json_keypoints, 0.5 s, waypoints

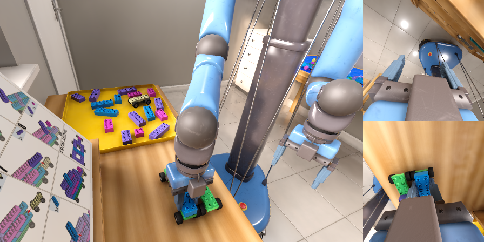R 555 103 52, 0 0 -100, 92 -39 0, 30. L 295 261 94, 0 0 -100, 0 -100 0, 94. Base. Camera 773 261 472, -61 -55 -57, -70 71 7
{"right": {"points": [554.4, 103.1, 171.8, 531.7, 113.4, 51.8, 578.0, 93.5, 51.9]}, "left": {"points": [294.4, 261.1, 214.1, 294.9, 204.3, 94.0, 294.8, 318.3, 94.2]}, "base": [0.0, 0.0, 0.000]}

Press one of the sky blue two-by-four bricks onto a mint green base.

{"right": {"points": [551.5, 100.1, 152.4, 540.2, 103.1, 32.6, 559.2, 95.0, 32.3]}, "left": {"points": [295.4, 260.9, 213.7, 295.7, 204.1, 93.6, 295.6, 318.1, 93.8]}, "base": [0.1, 0.1, 0.000]}
